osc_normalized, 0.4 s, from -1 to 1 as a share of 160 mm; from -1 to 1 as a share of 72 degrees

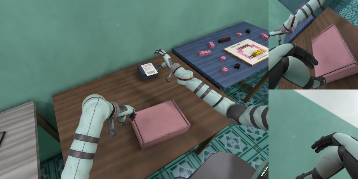R 681 -279 246, 89 14 -43, 45 -23 86, 66, tips 13 0 104, 18 79 105, 4 79 105. L 464 89 232, 0 0 -100, -5 100 0, 28, tips 13 -19 104, 18 -59 105, 3 -60 105. Base. Camera 190 229 768, 55 -37 -75, -61 -79 -5

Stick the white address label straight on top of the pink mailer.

[0.002, 0.002, -0.098, 0.000, 0.000, 0.000, -0.65, 0.000, 0.000, 0.000, 0.000, 0.000, 0.000, 0.000, 0.000, 0.000, 0.001, 0.001, -0.097, 0.000, 0.000, 0.000, 0.31, 0.000, 0.000, 0.000, 0.000, 0.000, 0.000, 0.000, 0.000, 0.000, 0.000, 0.000, 0.000]
